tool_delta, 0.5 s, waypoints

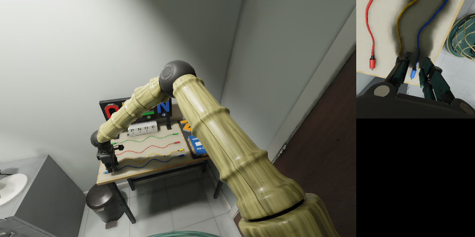R -375 714 460, -4 100 -1, 26 0 -97, 30. Camera 756, 0 62 79, 100 0 0

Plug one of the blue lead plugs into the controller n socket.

R484504528500501499500
